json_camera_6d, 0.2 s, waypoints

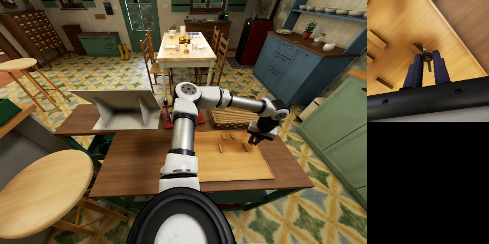R 365 105 643, 0 68 73, 89 34 -31, 18. Base. Camera 609, 0 -68 -73
{"arm": {"position": [0.365, 0.105, 0.643], "rotation": [0.458, -0.653, 0.604, 0.889, 0.335, -0.312], "gripper": 0.018}, "base": [0.000, 0.000, 0.000]}

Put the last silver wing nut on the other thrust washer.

{"arm": {"position": [0.316, 0.064, 0.632], "rotation": [0.442, -0.653, 0.615, 0.897, 0.321, -0.304], "gripper": 0.000}, "base": [0.000, 0.000, 0.000]}
